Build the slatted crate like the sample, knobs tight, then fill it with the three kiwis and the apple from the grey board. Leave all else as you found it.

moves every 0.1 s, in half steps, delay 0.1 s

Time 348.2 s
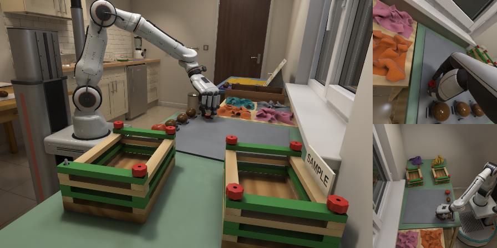C518 R530579527499600500569500428013t521542677i522591678m509562605r486557594l469556584e414472517

Rt500501500i500497499
Rt500505499i501493498m500500499r500500499l501500499
Rt501510497i502489496m500499495r500500496l501501496
Rt501513496i502488496
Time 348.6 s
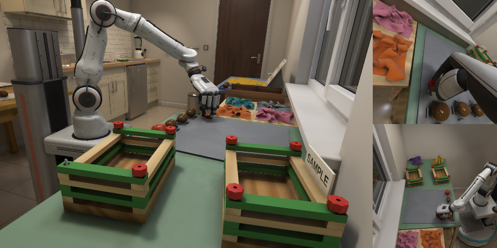C518 R530579527500600500569500428010t521543677i522587678m509562605r486557594l469556584e414472517

R497486500m500500495r500500496l501501496
R497466500t501514497i501488497m500500495r500500496l501501497
R499436498r500500496l501501497
R499410498m500500496r500501496l500501497
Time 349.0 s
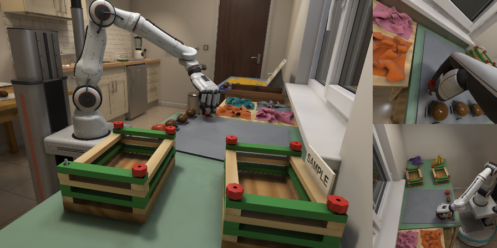C518 R530576527500600500569500428009t521544676i522587678m509562599r486557588l470557579e413472517

R496394495i502487496m500500496r500501496l500501497
R492392488
R482404468m500500496r499501496l500501497
R467426441
